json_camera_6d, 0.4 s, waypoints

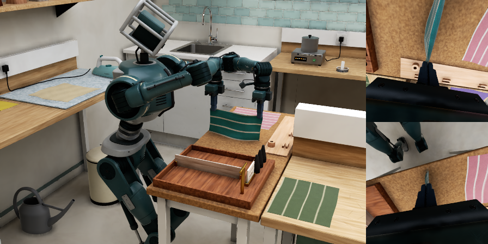R 143 -66 1909, 0 94 35, 46 -31 83, 2. L 340 -30 1817, 0 93 36, 47 -32 82, 2. Base. Camera 1642, 0 -93 -36
{"right": {"position": [0.143, -0.066, 1.909], "rotation": [-0.886, -0.162, 0.435, 0.464, -0.313, 0.829], "gripper": 0.002}, "left": {"position": [0.340, -0.030, 1.817], "rotation": [-0.884, -0.169, 0.436, 0.467, -0.318, 0.825], "gripper": 0.002}, "base": [0.000, 0.000, 0.000]}

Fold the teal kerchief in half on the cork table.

{"right": {"position": [0.143, -0.072, 1.906], "rotation": [-0.885, -0.164, 0.435, 0.465, -0.312, 0.828], "gripper": 0.000}, "left": {"position": [0.341, -0.036, 1.815], "rotation": [-0.884, -0.169, 0.436, 0.468, -0.319, 0.824], "gripper": 0.000}, "base": [0.000, 0.000, 0.000]}
